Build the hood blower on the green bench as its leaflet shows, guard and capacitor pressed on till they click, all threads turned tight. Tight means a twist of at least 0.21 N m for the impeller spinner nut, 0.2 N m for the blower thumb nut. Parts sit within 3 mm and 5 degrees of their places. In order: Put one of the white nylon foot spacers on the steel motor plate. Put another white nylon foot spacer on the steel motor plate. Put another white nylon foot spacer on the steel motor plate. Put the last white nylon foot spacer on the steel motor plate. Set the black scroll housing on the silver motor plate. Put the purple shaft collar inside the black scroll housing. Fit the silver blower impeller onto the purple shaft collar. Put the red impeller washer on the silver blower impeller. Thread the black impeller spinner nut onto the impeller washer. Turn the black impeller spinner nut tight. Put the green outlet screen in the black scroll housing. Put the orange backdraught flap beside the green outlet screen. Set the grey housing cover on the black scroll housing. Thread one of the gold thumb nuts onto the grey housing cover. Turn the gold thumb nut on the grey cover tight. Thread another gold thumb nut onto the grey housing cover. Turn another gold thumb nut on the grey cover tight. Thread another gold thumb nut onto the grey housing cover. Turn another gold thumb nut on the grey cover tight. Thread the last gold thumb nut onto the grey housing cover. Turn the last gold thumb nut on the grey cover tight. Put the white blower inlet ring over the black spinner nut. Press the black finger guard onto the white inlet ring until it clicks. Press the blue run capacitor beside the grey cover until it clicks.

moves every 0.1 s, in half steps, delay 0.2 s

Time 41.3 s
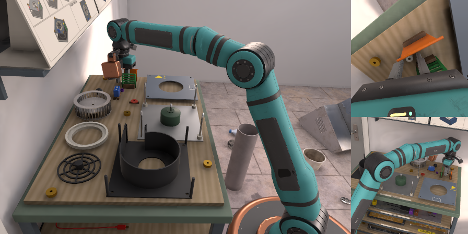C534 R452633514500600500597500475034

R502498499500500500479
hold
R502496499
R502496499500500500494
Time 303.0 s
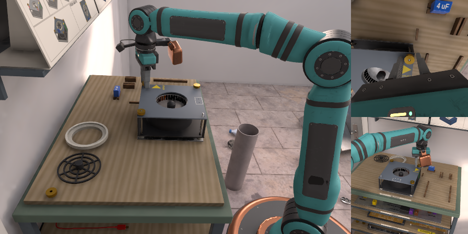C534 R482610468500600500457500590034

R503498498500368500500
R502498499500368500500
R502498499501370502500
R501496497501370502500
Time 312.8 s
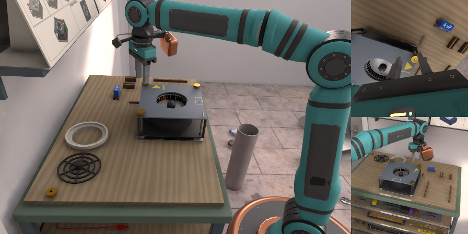C534 R478602460499600502440498580041

R439524365509460511500
R443528363510458512500
R446528361510456515500
R448528357510456515500
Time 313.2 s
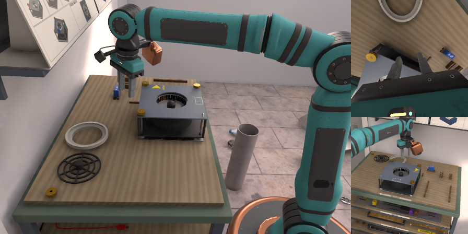C534 R467605437493600507425490565041

R452526355508454516500
R452524355505454516500
R454522356504454517500
R454522356504454517500
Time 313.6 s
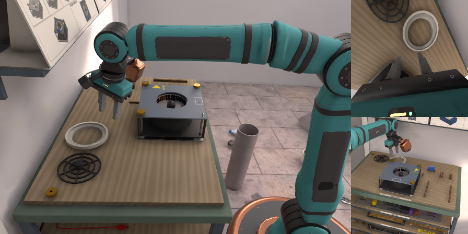C534 R458610413482598509411480542041

R452522355504456517500
R450524356503460515500
R445532359500464514500
R443538368499468513500
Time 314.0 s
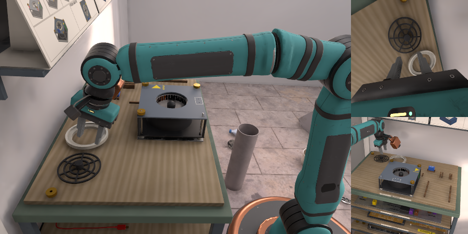C534 R449614387471596506406471516041

R445544385498474508500
R450544408499482506500
R462538437
R474528460
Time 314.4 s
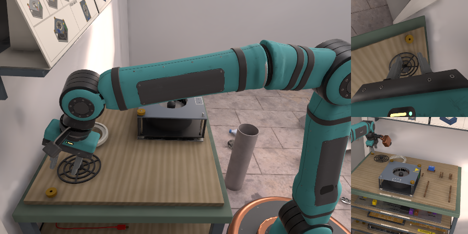C534 R438622363465594500406465497041

R487514480
hold
hold
hold
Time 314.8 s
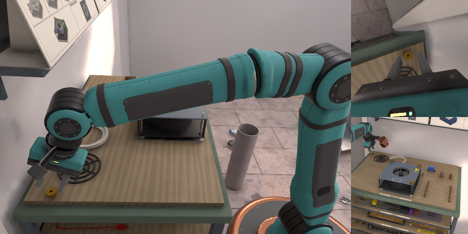C534 R435626357464593499407464496041

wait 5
R503496505
hold
hold
hold
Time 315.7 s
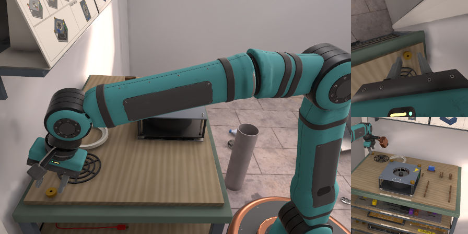C534 R435626358464593499407464496041

hold
R499508503500500481500
R499520506501500464500
R498532504500500452500
R499530503502500451500
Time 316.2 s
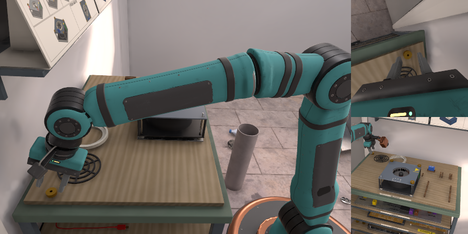C534 R435626358466594499406466496041

R504522502501500461500
R504514502500500471500
hold
R503500501500500493478
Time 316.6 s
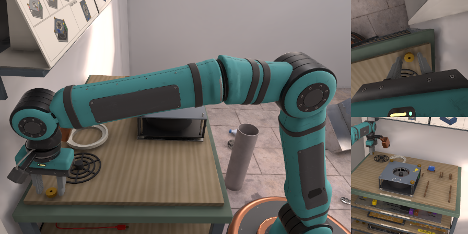C534 R434632358493600500400493496041

hold
hold
hold
hold
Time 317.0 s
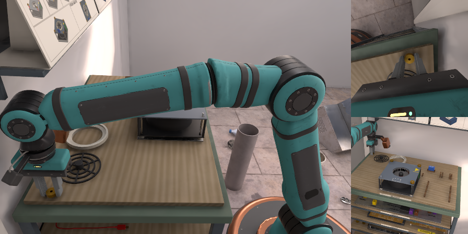C534 R434633358500600500400500496025

R501498502500500500492
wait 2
R510488501500496500500
R523480502500488500500
R553474504501470502500
R582474509499450503500
R611474524499424503500
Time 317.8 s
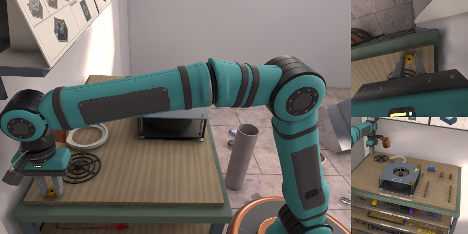C534 R436632358501600500400501493025

R627470537500404500500
R626466555500390500500
R618464564500384500500
R606462572500382500500
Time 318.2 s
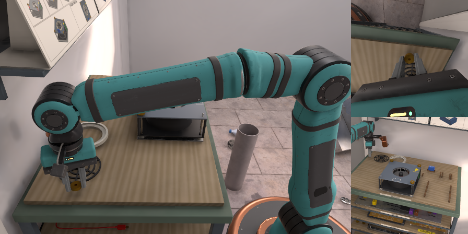C534 R452628361499600500411499454025

R598460575503382501500
R589458576503382501500
R585454576502382499500
R579452575502382499500
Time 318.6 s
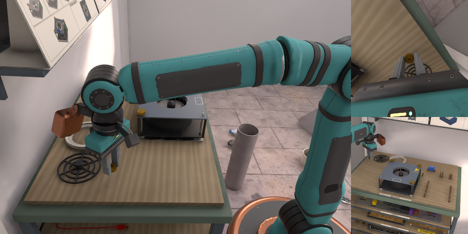C534 R472622373499600500463499407025

R578448573502382499500
R579446570502380499500
R581444569501380497500
R582444568501382497500
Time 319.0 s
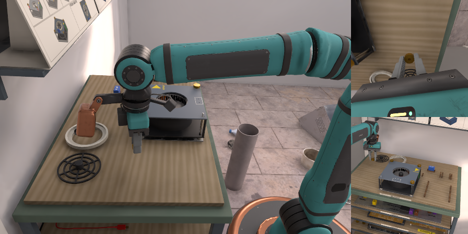C534 R486614386499600500534500406025

R585444569501382497500
R589446568500384500500
R593448571500386500500
R600456574502388499500
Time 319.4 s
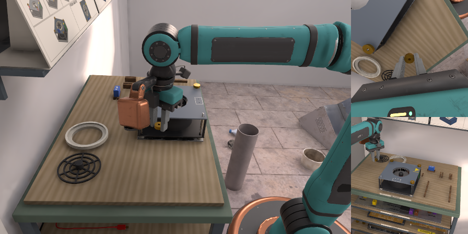C534 R500604398500600500588500453025

R605466578502392499500
R603484574502404499500
R591500567502420499500
R569512551502442499500
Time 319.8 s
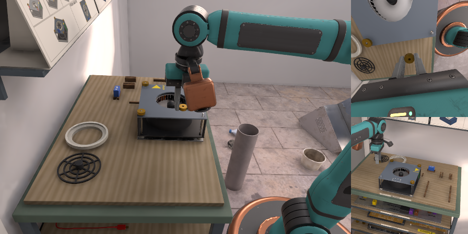C534 R517597411499600499598501520025

R547520536502462499500
R526516519502480499500
R513508509
hold
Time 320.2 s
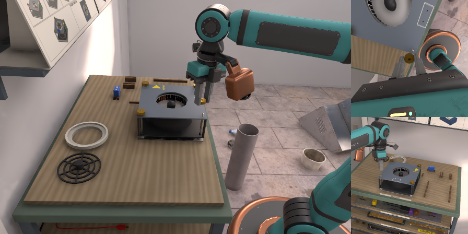C534 R530598421499600499582501557025

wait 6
R502498499
R501498497
hold
hold
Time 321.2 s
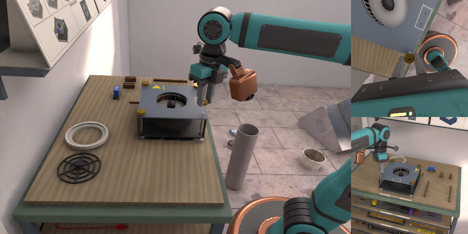C534 R532599422500600500580500560025

hold
R504500500
R503504498
R505508497
R504510495
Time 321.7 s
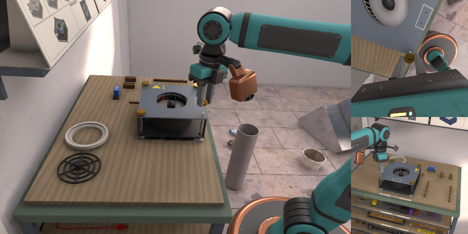C534 R532599422500600500580500560025

R505510497
R503510498
R502512499
R502512499
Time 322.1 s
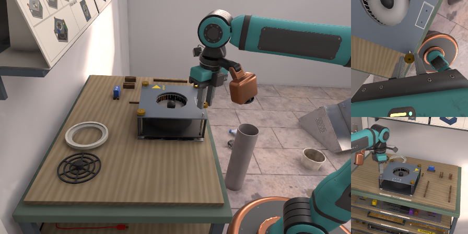C534 R532601421500600500580500560025

R502512499
R502510499
R502510499
R503510501
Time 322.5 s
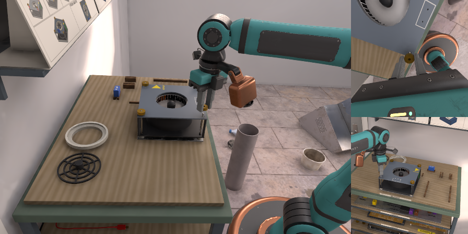C534 R532604421500600500580500560025

R503512501
R503512501
R502510499
R502510499
